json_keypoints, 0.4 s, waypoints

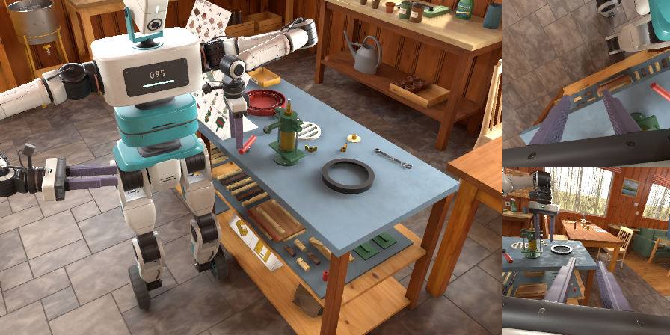R 442 -219 338, 17 98 -14, 99 -17 1, 40. L 297 201 250, 1 2 -100, -99 16 -1, 60. Base. Camera 1439 -279 1037, -73 34 -59, 43 90 -1
{"right": {"points": [421.8, -336.1, 355.2, 412.1, -213.9, 338.1, 471.2, -223.9, 338.5]}, "left": {"points": [295.5, 199.0, 370.4, 257.4, 207.8, 250.2, 336.2, 194.8, 250.7]}, "base": [0.0, 0.0, 0.000]}

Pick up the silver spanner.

{"right": {"points": [423.4, -336.7, 354.6, 413.4, -214.6, 337.5, 472.5, -224.4, 337.8]}, "left": {"points": [297.2, 199.0, 369.9, 258.8, 207.8, 249.8, 337.5, 194.8, 250.1]}, "base": [73.2, 1.9, 0.055]}
